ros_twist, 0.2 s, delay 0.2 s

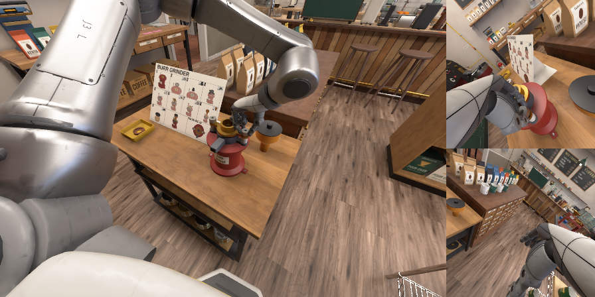R 405 -389 444, 0 0 -100, 100 0 0, 104, tips 9 -10 133, 25 112 135, 7 113 135, -11 113 131. L 532 138 212, 0 0 -100, -25 -97 0, 16, tips 16 -34 133, 27 -66 136, 7 -66 135, -11 -47 60. Base. Head 25 45. Camera 126 32 546, 64 30 -71, 42 -91 0

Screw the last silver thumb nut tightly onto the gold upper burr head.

right_twist: {linear: {x: 0.000, y: 0.000, z: 0.000}, angular: {x: 0.00, y: 0.00, z: 0.00}}
right_gripper: {position: 0.104}
right_thumb: {thumb_x: 0.000, thumb_y: 0.000, thumb_z: 0.000}
right_index: {index_x: 0.000, index_y: 0.000, index_z: 0.000}
right_middle: {middle_x: 0.000, middle_y: 0.000, middle_z: 0.000}
right_ring: {ring_x: 0.000, ring_y: 0.000, ring_z: 0.000}
left_twist: {linear: {x: 0.001, y: -0.001, z: -0.003}, angular: {x: -0.01, y: -0.01, z: -0.02}}
left_gripper: {position: 0.001}
left_thumb: {thumb_x: 0.000, thumb_y: 0.000, thumb_z: -0.005}
left_index: {index_x: 0.000, index_y: 0.000, index_z: 0.000}
left_middle: {middle_x: 0.000, middle_y: 0.000, middle_z: 0.000}
left_ring: {ring_x: 0.000, ring_y: 0.000, ring_z: 0.000}
cmd_vel: {linear: {x: 0.000, y: 0.000}, angular: {z: 0.00}}
head: {pan: 0.00, tilt: 0.00}
